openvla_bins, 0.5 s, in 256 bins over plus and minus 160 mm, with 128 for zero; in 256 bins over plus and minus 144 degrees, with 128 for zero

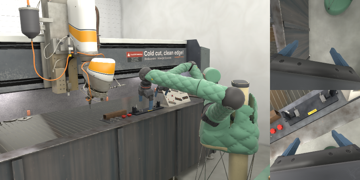R 252 47 2278, -20 81 55, 88 -10 47, 110. L 68 89 1504, 0 87 49, 49 42 -76, 110. Base. Camera 613, -3 -99 -15

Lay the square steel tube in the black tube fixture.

128 128 128 128 128 128 255 143 159 131 131 130 128 255 128 128 128
